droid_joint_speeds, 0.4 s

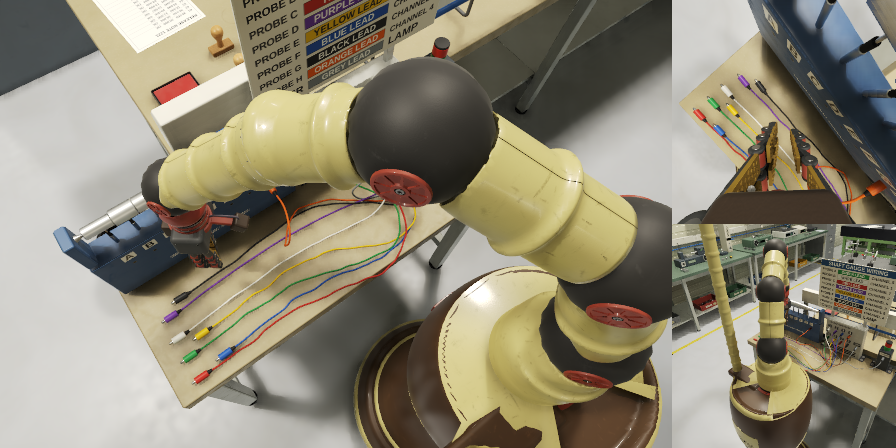R joints -35 21 34 83 2 39 -21, 528 353 131, 2 4 -100, 81 -58 -1, 19. Torso joints 258. Camera 146 345 986, 32 -25 -92, -58 -81 2

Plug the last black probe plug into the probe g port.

[-0.15, 0.27, -0.05, -0.26, 0.03, 0.04, -0.60, 0.85, 0.000]
